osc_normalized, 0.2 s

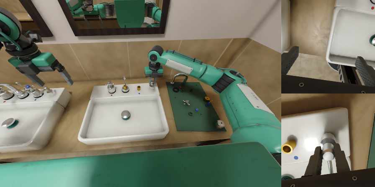R 608 -124 166, 1 0 -100, 4 -100 0, 23. L 444 334 351, 0 0 -100, 0 -100 0, 110. Base. Camera 128 -4 629, 64 -5 -77, -8 -100 0

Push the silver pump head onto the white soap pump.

[0.002, 0.000, -0.010, 0.000, 0.000, 0.000, 1.00, 0.000, 0.000, 0.000, 0.000, 0.000, 0.000, -1.00, 0.000, 0.000, 0.000]
